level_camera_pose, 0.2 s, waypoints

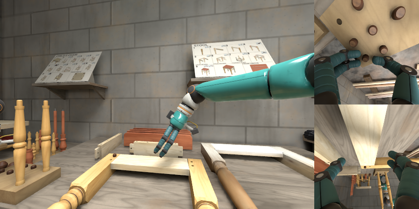R 18 160 447, -54 84 8, -14 0 -99, 97, tips 0 -58 145, 12 56 147, -12 57 147. L -554 243 364, -9 100 2, 70 8 -71, 22, tips 0 20 128, 12 -20 130, -12 -20 130. Base. Head 12 0. Camera 958, 0 1 100, 100 0 0
R504540362446584508486500401097t500500500i500500500m500500500 L362561341491600502570508429022t500500500i500500500m500500500 B500500500 E500500

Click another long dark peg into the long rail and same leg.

R504540362446584508486500401099 L362562341491600502570508429015t500496502i500505500m500505500
